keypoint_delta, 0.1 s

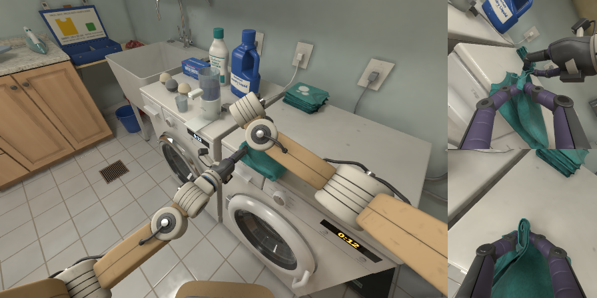R 141 415 490, 36 74 56, 93 -23 -29, 0, tips 0 -7 147, 0 10 148. L 62 421 404, 60 8 80, 47 -84 -27, 0, tips 0 9 144, 0 -7 145. Base. Head 3 46. Camera 478, 0 72 69, 100 0 0

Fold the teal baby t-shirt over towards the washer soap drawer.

R496511501506498500498499504t500518491i500472485 L497511503499506502501507499t500489495i500518491 B500500500
